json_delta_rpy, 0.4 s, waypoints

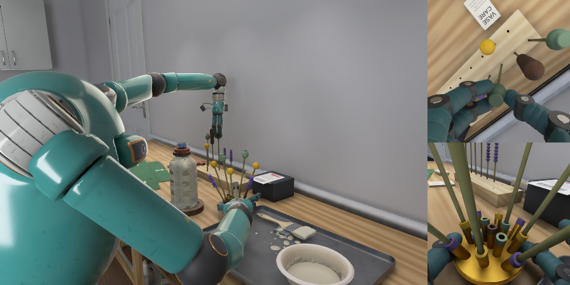R 478 216 34, 26 94 -21, 96 -23 14, 87, tips 0 -52 148, 12 76 146, -12 28 147. L 501 587 206, -4 -8 -100, 39 92 -9, 10, tips 0 14 144, 12 -14 146, -12 -13 146. Base. Camera 211 -711 447, 20 96 -21, 98 -21 -3

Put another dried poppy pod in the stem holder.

{"right": {"position": {"x": -0.1, "y": -0.1, "z": -0.4}, "rotation": {"roll": -0.1, "pitch": 0.0, "yaw": 0.0}, "grip": 0.57, "thumb": {"thumb_x": 0.0, "thumb_y": 6.2, "thumb_z": 0.7}, "index": {"index_x": 0.0, "index_y": 0.1, "index_z": -0.1}, "middle": {"middle_x": 0.0, "middle_y": -11.3, "middle_z": -3.6}}, "left": {"position": {"x": -2.0, "y": -54.3, "z": 45.8}, "rotation": {"roll": 1.0, "pitch": -0.1, "yaw": 0.0}, "grip": 0.00, "thumb": {"thumb_x": 0.0, "thumb_y": -21.1, "thumb_z": -10.0}, "index": {"index_x": 0.0, "index_y": 18.0, "index_z": -8.0}, "middle": {"middle_x": 0.0, "middle_y": 16.0, "middle_z": -7.0}}}
